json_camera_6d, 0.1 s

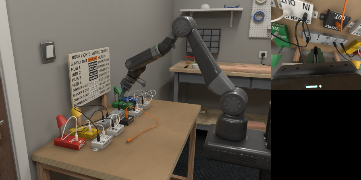R -91 46 1470, -48 83 27, -7 28 -96, 11. Base. Camera 567, -1 -96 -27
{"arm": {"position": [-0.091, 0.046, 1.470], "rotation": [0.875, 0.477, 0.079, -0.065, 0.278, -0.958], "gripper": 0.011}, "base": [0.000, 0.000, 0.000]}

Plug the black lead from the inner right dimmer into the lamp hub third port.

{"arm": {"position": [-0.114, 0.083, 1.475], "rotation": [0.818, 0.568, 0.097, -0.075, 0.272, -0.959], "gripper": 0.000}, "base": [0.000, 0.000, 0.000]}
